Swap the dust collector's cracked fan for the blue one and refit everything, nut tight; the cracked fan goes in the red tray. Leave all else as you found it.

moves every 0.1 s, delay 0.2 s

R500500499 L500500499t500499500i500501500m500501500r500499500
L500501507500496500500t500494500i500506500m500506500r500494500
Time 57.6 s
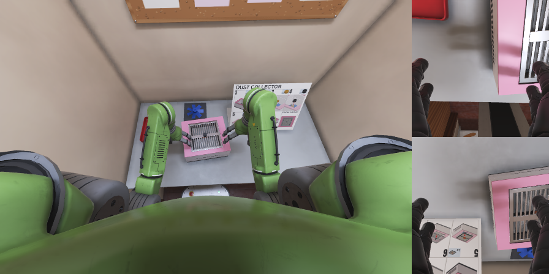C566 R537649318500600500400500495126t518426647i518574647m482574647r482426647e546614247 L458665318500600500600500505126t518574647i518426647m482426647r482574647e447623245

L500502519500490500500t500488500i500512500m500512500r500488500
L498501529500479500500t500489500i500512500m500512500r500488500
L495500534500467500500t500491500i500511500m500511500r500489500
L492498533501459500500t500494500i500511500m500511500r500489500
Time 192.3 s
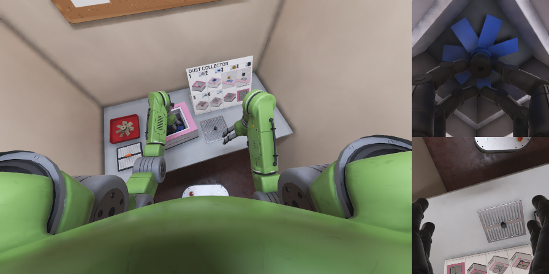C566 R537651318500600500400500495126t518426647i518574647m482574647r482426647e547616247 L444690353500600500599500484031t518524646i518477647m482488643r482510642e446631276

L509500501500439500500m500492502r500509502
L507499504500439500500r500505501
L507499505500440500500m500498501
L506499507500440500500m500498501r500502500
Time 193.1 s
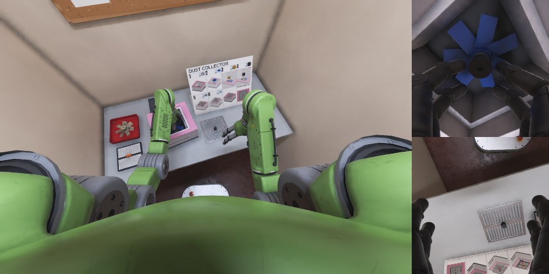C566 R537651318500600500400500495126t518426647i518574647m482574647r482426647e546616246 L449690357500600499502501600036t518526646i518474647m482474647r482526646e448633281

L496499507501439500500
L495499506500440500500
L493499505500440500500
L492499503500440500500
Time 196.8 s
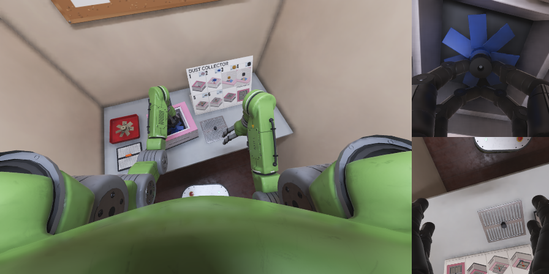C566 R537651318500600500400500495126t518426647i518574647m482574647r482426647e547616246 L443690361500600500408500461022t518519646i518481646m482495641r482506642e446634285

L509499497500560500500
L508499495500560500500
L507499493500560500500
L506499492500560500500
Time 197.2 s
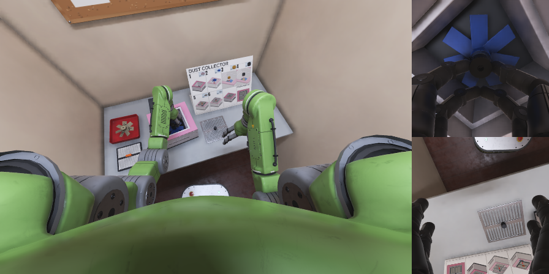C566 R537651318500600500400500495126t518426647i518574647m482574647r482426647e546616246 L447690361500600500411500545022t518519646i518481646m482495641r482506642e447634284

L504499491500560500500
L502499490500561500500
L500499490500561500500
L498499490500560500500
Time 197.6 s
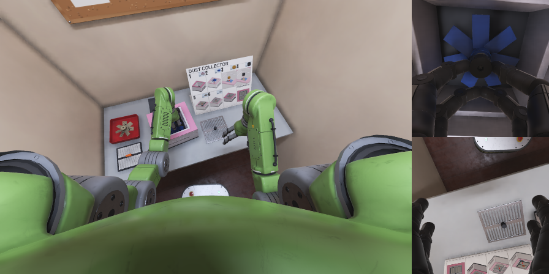C566 R537651318500600500400500495126t518426647i518574647m482574647r482426647e546616246 L449690358500600500476500597022t518519646i518481646m482495641r482506642e448633281

L496499491500560500500
L495499492499560500500
L493499493499561500500
L492499494500561500500
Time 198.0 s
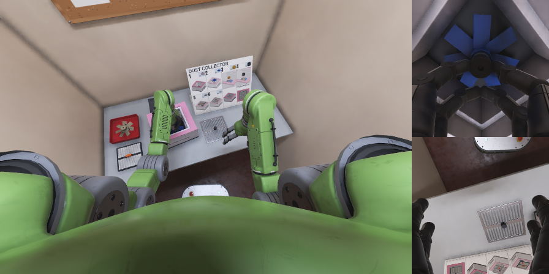C566 R537651318500600500400500495126t518426647i518574647m482574647r482426647e546616246 L448690355500600500558500581022t518519646i518481646m482495641r482506642e447633277

L491499496500560500500
L491499498500560500500
L491499500500559500500
L493499501501549500500
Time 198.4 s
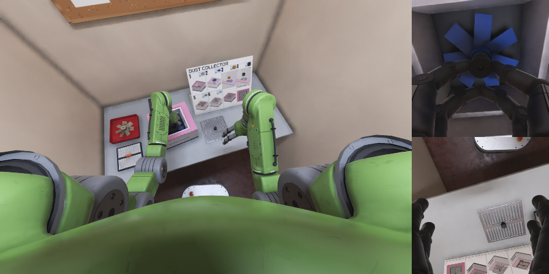C566 R537651318500600500400500495126t518426647i518574647m482574647r482426647e547616247 L445690353500600500600500509022t518519646i518481646m482495641r482506642e447631276

L495499501501536500500
L497499500500520500500
L499499500
hold
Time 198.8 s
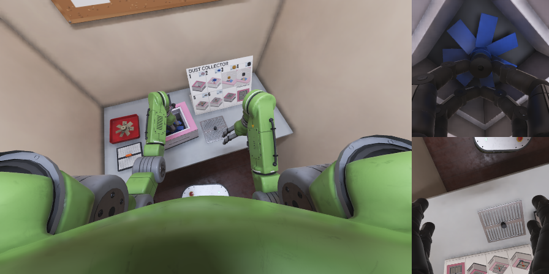C566 R537651318500600500400500495126t518426647i518574647m482574647r482426647e547616247 L443690353500600500586500449022t518519646i518481646m482495641r482506642e446629276

hold
Lt500486494i500521492m500509496r500491496
L500499499500499500500t500495499i500507498m500503499r500497499
L500499499500496500500t500501500i500499500m500499500r500501500
L501499498500492500500t500501500i500499500m500499500r500501500
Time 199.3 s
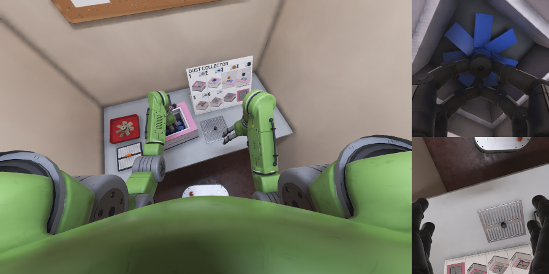C566 R537651318500600500400500495126t518426647i518574647m482574647r482426647e547616247 L443690354500600500584500447022t518519646i518481646m482495641r482506642e446629277

L503500498500483500500t500501500i500498500m500498500r500502500
L504500498500472500500t500502500i500498500m500498500r500502500
L506499498500458500500t500506500i500495500m500492501r500508501
L508499498500447500500m500487503r500513503
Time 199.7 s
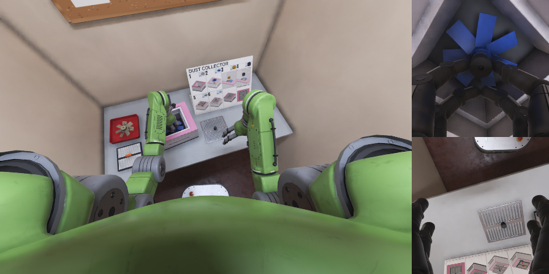C566 R537651318500600500400500495126t518426647i518574647m482574647r482426647e547616247 L443690353500600500593500462027t518521647i518479647m482493642r482508642e446630276

L510500500500441500500m500486504r500514503
L509500501500440500500t501500500m500489503r500510503
L508499504500439501500t500499500m500493502r500506502
L507499505500439501500m500496501r500504501
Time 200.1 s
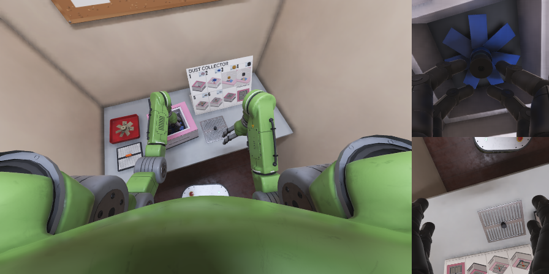C566 R537651318500600500400500495126t518426647i518574647m482574647r482426647e547616247 L447690353500600500593500536037t518527647i518474647m482480645r482521645e447632277

L506499507500440500500
L504500507500440500500
L501499508500440500500m500499500
L499499508501439500500
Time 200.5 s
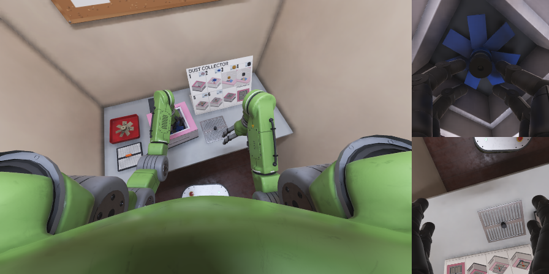C566 R537651318500600500400500495126t518426647i518574647m482574647r482426647e546616246 L449690356500600500534500594036t518526647i518474647m482475646r482526647e448633280

L497499508501440500500
L496499507500440500500
L494499506500440500500
L493499505500439500500
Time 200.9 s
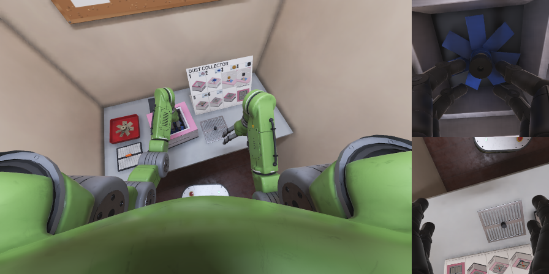C566 R537651318500600500400500495126t518426647i518574647m482574647r482426647e546616246 L449690359500600500450500587036t518526647i518474647m482474646r482526647e448633283

L492499503500439500500
L492499501500440500500
L491500499500440500500
L491499498500440500500
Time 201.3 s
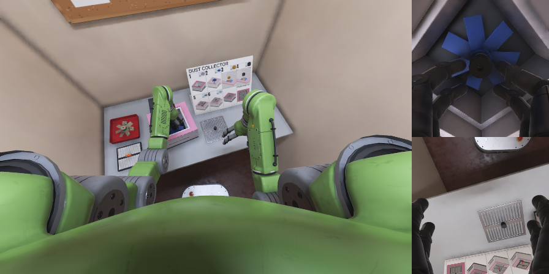C566 R537651318500600500400500495126t518426647i518574647m482574647r482426647e547616246 L446690362500600500402500518036t518526647i518474647m482474646r482526647e447634285

L491499496500440500500
L492499494500440500500
L494500492500440500500
L496500491500440500500
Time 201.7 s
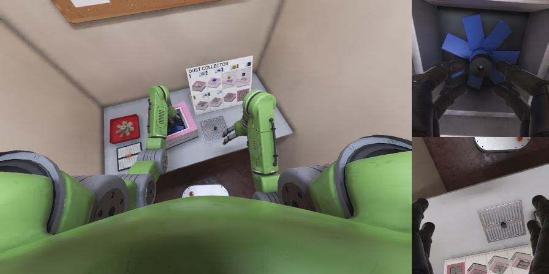C566 R537651318500600500400500495126t518426647i518574647m482574647r482426647e547616246 L442690361500600500422500437036t518526647i518474647m482474646r482526647e445635284

L498499490500440500500
L499499490500441500500
L500500492500451500500
L501500494500464500500
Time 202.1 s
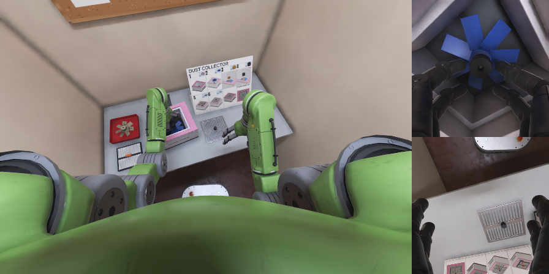C566 R537651318500600500400500495126t518426647i518574647m482574647r482426647e547616246 L441690357500600500496500400036t518526647i518474647m482474646r482526647e445638280

L501500496500480500500
hold
hold
hold
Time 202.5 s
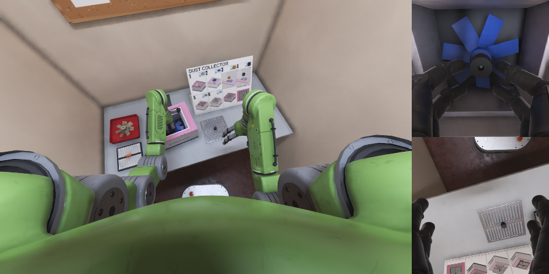C566 R537651318500600500400500495126t518426647i518574647m482574647r482426647e547616246 L441690355500600500540500408036t518526647i518474647m482474646r482526647e445638279

L500499499500501500500t500494500i500506500m500505500r500495500
Lt500488500i500512500m500511500r500489500
L500499500500502500500t500489500i500512500m500511500r500488500
L500499500500504500500t500497499i500504499m500504499r500496499
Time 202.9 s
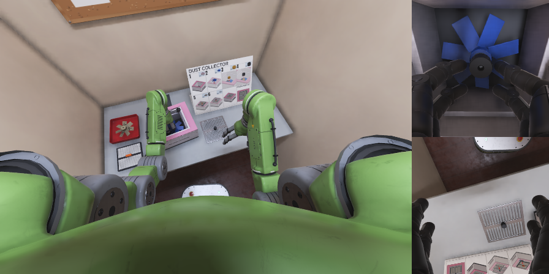C566 R537651318500600500400500495126t518426647i518574647m482574647r482426647e547616246 L441690355500600500539500408026t518521647i518478647m482478646r482522647e445638279

L500499500500505500500t500491495i500513494m500509495r500490495
L500500500500506500500t500484492i500522489m500517491r500483491
L500499502500515500500t500482492i500526488m500519491r500481491
L500498504500527500500t500481492i500527488m500515493r500485493
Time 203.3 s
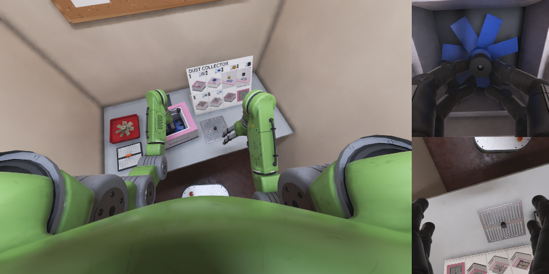C566 R537651318500600500400500495126t518426647i518574647m482574647r482426647e547616246 L441690356500600500533500406022t518519646i518481646m482490642r482509642e445638279

L500498506500542500500m500511495r500489495
L501499507500553500500t500481492m500511496
L503499508500559500500
L505498507501560500500
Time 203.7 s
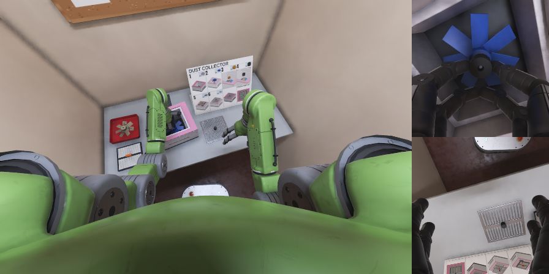C566 R537651318500600500400500495126t518426647i518574647m482574647r482426647e547616246 L441690358500600500480500402022t518519646i518481646m482494641r482505641e445637282

L506498506501560500500
L508499504500560500500
L509499503500561500500
L509499501500561500500
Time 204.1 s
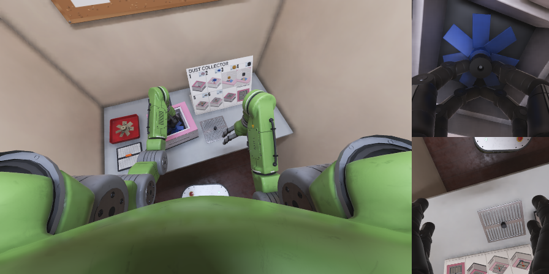C566 R537651318500600500400500495126t518426647i518574647m482574647r482426647e547616246 L443690361500600500412500452022t518519646i518481646m482495642r482506641e446635284

L509498499500560500500
L509498497500560500500
L508499495500560500500
L507499493500560500500
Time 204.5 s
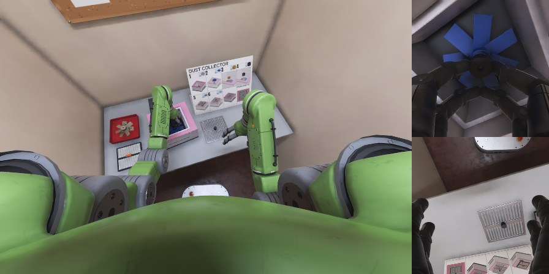C566 R537651317500600500400500495126t518426647i518574647m482574647r482426647e547616246 L447690361500600500406500535022t518519646i518481646m482495642r482506641e447634284

L506498492500560500500
L504499491500560500500
L502499490500561500500
L500499490500561500500
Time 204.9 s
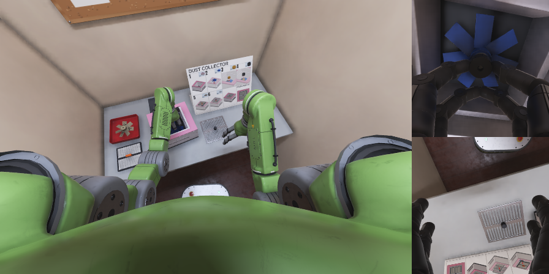C566 R537651318500600500400500495126t518426647i518574647m482574647r482426647e546616246 L449690359500600500466500594022t518518646i518481646m482495642r482506641e448633281

L498499490500560500500
L496499490500560500500
L494499492500561500500
L493499493500561500500
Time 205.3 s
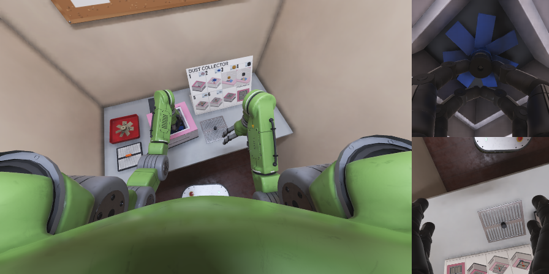C566 R537651318500600500400500495126t518426647i518574647m482574647r482426647e546616246 L449690355500600500549500587022t518519646i518481646m482495642r482506641e448633278

L492499494500560501500
L491499496500560501500
L490499498500560500500
L491499500500559500500
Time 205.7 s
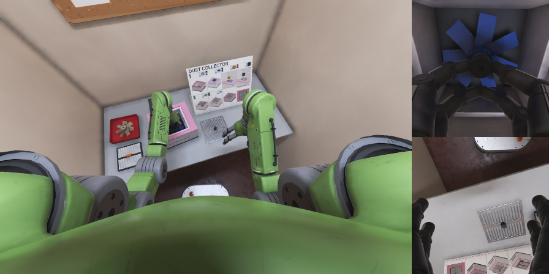C566 R537651318500600500400500495126t518426647i518574647m482574647r482426647e546616247 L446690353500600500598500520021t518519646i518481646m482495642r482506641e447632276

L492499501500549500500
L495498502500536500500
L497498501500520500500
hold
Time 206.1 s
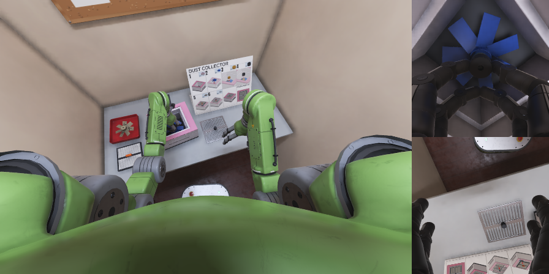C566 R537651318500600500400500495126t518426647i518574647m482574647r482426647e547616247 L443690353500600499588500452021t518519646i518481646m482495642r482506641e446629277

L500499499501501500500
hold
hold
Lt500486495i500521492m500508496r500492496
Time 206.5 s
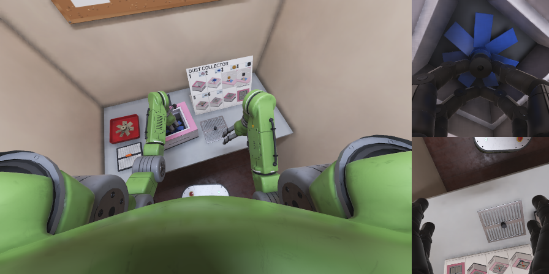C566 R537651318500600500400500495126t518426647i518574647m482574647r482426647e546616246 L443690353500600500584500446021t518519646i518481646m482495642r482506641e446629276

L500498500500499500500t500495499i500507498m500503499r500497499
L501498499500496500500t500501500i500499500m500499500r500501500
L501499499500491500500t500501500i500499500r500501500
L503499498500482500500t500501499i500498500m500498500r500502500
L504499498500472500500t500502500i500498500m500498500r500502500
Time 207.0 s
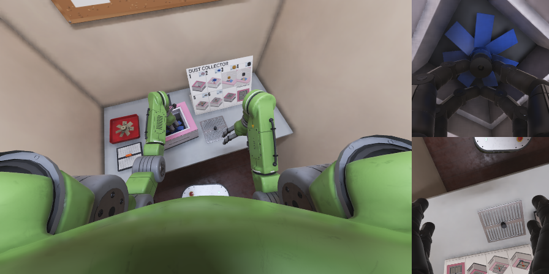C566 R537651318500600500400500495126t518426647i518574647m482574647r482426647e547616247 L443690353500600500587500451026t518521647i518479647m482493642r482508642e446629276

L506500497500458500500t500505499i500495499m500492501r500508501
L508500498500447500500t500506500i500495500m500486503r500513503
L509500500500441500500t500504500i500497500m500486504r500513504
L509499502500440500500t500501500m500489503r500510503
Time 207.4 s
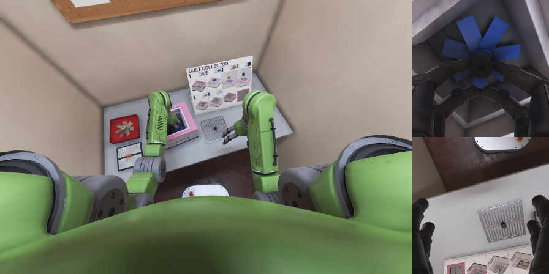C566 R537651318500600500400500495126t518426647i518574647m482574647r482426647e547616247 L445690353500600500600500505034t518526646i518476646m482486643r482514643e447631276

L508499503500440500500t500499500m500493502r500506502
L507500505500440500500r500504501
L506500507500440500500
L504499507500439500500
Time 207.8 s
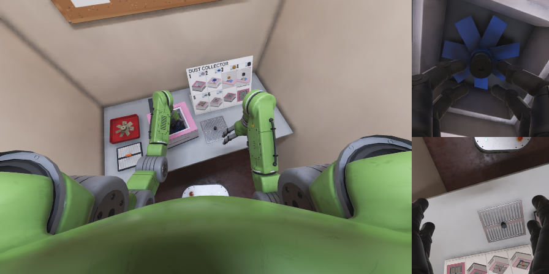C566 R537651318500600500400500495126t518426647i518574647m482574647r482426647e546616247 L448690355500600500562500579036t518526646i518474647m482475646r482524646e448633278

L501499507500439500500
L500499508500439500500
L498499508500440500500
L496499508500440500500
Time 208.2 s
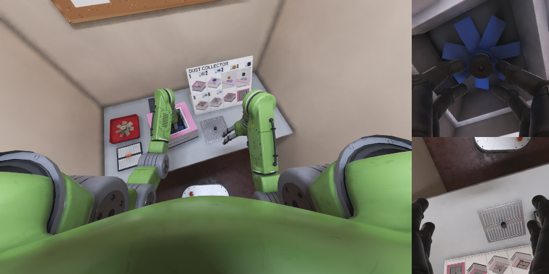C566 R537651318500600500400500495126t518426647i518574647m482574647r482426647e546616246 L449690358500600500480500598036t518526646i518474647m482475646r482525647e448633281

L494499506500440501500
L493499505500440501500
L492499503501440500500
L491499501501440500500
